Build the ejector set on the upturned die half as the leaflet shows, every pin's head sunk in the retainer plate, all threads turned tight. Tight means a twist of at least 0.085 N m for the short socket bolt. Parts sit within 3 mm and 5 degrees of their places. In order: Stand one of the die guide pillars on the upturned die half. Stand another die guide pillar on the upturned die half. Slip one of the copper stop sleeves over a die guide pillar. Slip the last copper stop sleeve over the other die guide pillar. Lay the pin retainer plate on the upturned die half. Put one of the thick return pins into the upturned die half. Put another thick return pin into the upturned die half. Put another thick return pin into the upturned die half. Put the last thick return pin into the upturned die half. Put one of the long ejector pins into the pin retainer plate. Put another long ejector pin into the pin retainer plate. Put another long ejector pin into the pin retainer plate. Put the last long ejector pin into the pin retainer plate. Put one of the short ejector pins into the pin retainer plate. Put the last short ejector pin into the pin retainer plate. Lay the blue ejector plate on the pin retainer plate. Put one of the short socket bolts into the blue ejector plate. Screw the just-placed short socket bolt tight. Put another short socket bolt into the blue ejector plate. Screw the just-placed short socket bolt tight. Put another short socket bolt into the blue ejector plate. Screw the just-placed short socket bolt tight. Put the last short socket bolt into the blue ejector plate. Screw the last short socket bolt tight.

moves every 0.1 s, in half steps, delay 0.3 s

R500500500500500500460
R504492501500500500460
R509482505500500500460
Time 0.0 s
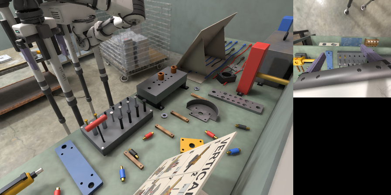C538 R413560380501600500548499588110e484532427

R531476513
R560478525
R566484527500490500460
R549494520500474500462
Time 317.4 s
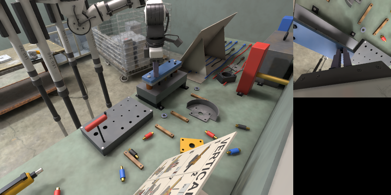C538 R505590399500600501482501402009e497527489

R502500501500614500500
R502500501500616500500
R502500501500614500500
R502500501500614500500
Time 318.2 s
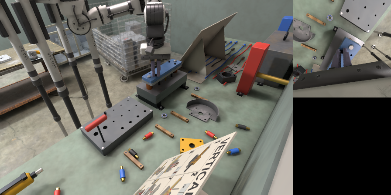C538 R505590399500600501402500522009e498535489

R502500501500616500500
R502500501500616500500
R500500503501614498500
R502500501501614498500
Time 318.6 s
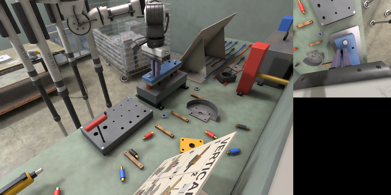C538 R505590399500600501448500586009e499538489

R502500501500614500500
R502498501500614500500
R500498503500614500500
R500500503501606498510
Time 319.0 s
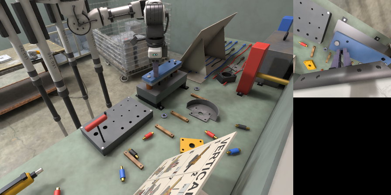C538 R505590399500600501536499593009e499540489

R500498503501560498505
R502498501501504498500e501508498
R502500501500446500500e500502500
R500502500500408500500
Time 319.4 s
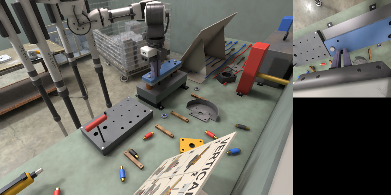C538 R505590399500600501585499553009e499542488

R500500500500390500500
R500498500500386500500
R500500500500384500500
R498500499500384500500
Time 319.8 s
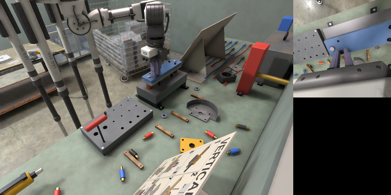C538 R505590400501600501556499583014e499541489

R498500499500386500500e499492504
R500500500500386500500
R500500500500386500500
R500500500500386500500
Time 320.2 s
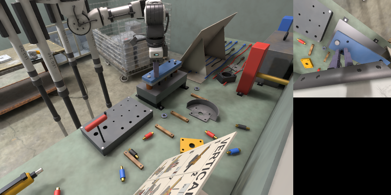C538 R505590399501600501479499598014e499538488

R500500500498386499500
R500500500498386499500
R500500500500386500500e499492502
R500500500500386500500
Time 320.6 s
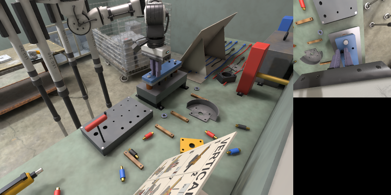C538 R505590399500600502415499553014e498535489

R500500500500384500500
R500500500500384500500
R500500500498386499500
R500500500498386499500
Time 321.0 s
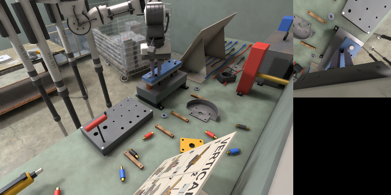C538 R505590400500600502406501466014e498532489

R500500500500386500500
R500500500500386500500
R498500499500386500500
R498500499500386500500e496482499
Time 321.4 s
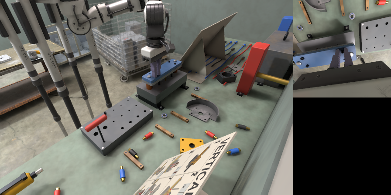C538 R505590400500600501459501409014e497528489

R500500500500386500500
R500500500500392500500
R500500500500430500500
R500500500500472500500
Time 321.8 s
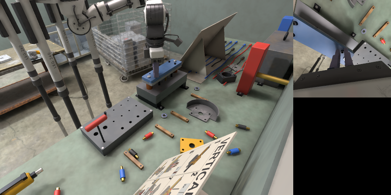C538 R505590399500600501537501407014e496523488

hold
R500500500500500500500
R500500500500502500486
R500500500500510500500
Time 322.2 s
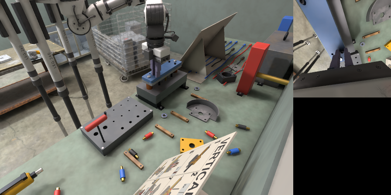C538 R505590400500600501564501423014e495521488

R500500500500524500500
R500500500500558500500
R500500500500592500500
R500500500500610500500
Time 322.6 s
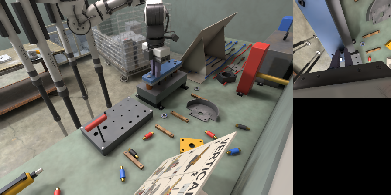C538 R505590400500600501558501419014e495521488

R499500502500614500500
R499500502500614500500
R499500502500614500500
R499500502500614500500
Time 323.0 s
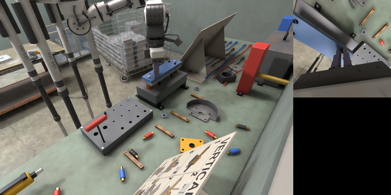C538 R505590399501600501492501400009e496526489

R499500502502616501500
R499500502502616501500
R500500503502614501500
R500500503500614500500e504526501
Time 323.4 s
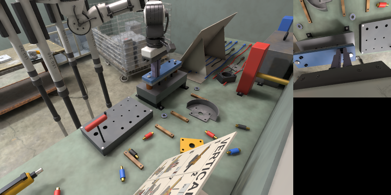C538 R505590399501600501422501437009e497530489

R500498503500614500500
R500500503500614500500
R500500503502614501500
R500500503502614501500
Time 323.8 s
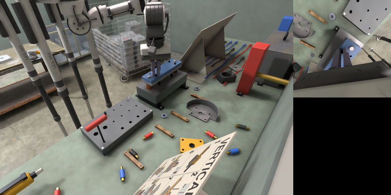C538 R505590399501600500402500522009e498535489

R500500503501614498500
R502498501501614498500
R502498501500614500500
R502498501502614501500
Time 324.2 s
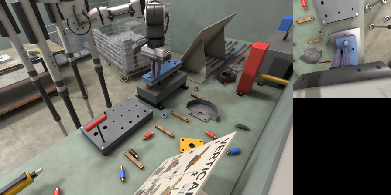C538 R504590399500600501440500580009e499538489

R502498501500616500500
R502498501501616498500
R502498501500614500500
R502498501500614500500
